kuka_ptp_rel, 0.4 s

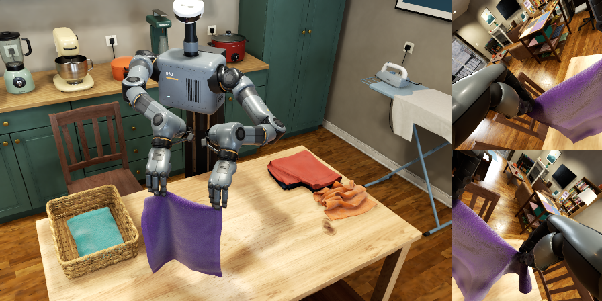R joints 93 0 -75 45 52 -60 60, 710 212 1168, 14 3 -99, 96 24 15, 0, tips 16 37 124, 24 51 125, 6 51 125, -13 48 121. L joints 36 56 -16 94 41 -72 32, 692 389 1163, 14 3 -99, -98 -14 -14, 0, tips 14 -40 124, 23 -45 123, 6 -55 128, -13 -48 121. Torso joints 773. Base. Camera 1532 722 1915, -80 -29 -53, -36 93 3

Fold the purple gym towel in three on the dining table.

R: PTP_REL {A1 -4.14, A2 3.61, A3 -3.33, A4 10.00, A5 -4.30, A6 -1.20, A7 7.32}
L: PTP_REL {A1 -7.52, A2 0.24, A3 1.39, A4 5.26, A5 -2.09, A6 2.04, A7 2.24}
L: GRIP(0.3)
